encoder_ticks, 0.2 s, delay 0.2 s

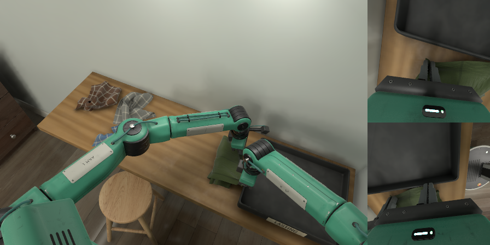R joints 114 43 -122 106 -78 71 -34, 570 -228 59, 0 -1 -100, -100 -2 0, 2. L joints 86 -11 -92 40 95 -74 -33, 716 -174 17, 4 -23 -97, -99 -11 -2, 7. Torso joints 573. Base. Camera 133 -191 927, 53 26 -80, 44 -90 0
3341,2533,661,3257,1164,2856,1660,2,3028,1920,1002,2506,3129,1205,1671,7,573,0,0,2048

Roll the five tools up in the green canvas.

3341,2533,661,3257,1164,2856,1660,1,3027,1922,1002,2510,3128,1206,1675,4,573,0,0,2048
